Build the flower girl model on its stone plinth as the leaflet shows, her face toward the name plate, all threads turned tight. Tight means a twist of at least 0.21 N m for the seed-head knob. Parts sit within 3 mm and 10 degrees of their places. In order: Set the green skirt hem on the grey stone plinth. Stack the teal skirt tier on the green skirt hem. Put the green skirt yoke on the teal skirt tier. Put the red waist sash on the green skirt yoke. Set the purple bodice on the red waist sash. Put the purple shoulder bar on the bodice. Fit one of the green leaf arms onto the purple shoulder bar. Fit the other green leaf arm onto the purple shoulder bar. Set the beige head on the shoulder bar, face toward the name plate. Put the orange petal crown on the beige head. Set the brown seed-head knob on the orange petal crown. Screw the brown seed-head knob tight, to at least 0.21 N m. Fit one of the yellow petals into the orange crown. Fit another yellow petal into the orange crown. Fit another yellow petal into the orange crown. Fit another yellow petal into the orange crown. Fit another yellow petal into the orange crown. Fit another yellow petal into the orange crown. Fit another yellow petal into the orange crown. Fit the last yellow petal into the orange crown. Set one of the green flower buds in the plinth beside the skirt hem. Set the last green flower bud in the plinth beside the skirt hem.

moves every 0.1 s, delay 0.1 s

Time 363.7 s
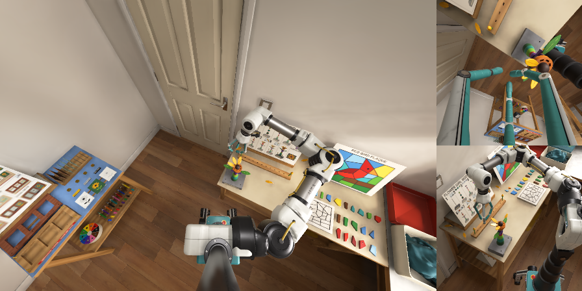C561 R532712359483599498458491410025t500476699i507504697m479512699e617647309

R515547559493535499500
R515550556494534499500
R514553554494533499500
R513556552494533499500
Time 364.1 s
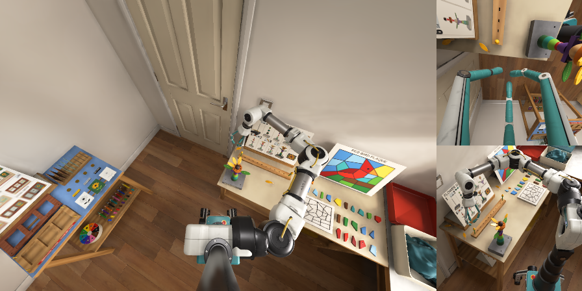C561 R537729380482598495424483437025t500476699i507504697m479512699e610654315

R512559549493533498500
R511561546493534498500
R510564541493534497500
R508566536493534497500
